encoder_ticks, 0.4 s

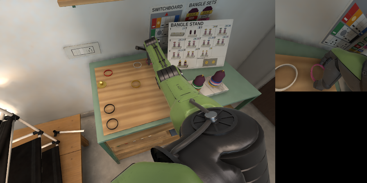R joints 49 31 37 -58 33, 639 -550 35, 0 -1 -100, 61 -79 1, 55, tips 15 12 125, 21 82 126, 4 81 125, -13 77 122. Torso joints 660. Base. Head -37 53. Camera 110 -45 627, 48 -36 -80, -60 -80 0
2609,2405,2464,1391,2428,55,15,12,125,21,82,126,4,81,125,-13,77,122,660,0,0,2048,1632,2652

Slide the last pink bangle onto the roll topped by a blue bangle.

2497,2444,2736,1237,2463,40,16,19,124,21,77,125,4,80,125,-13,76,122,660,0,0,2048,1632,2652
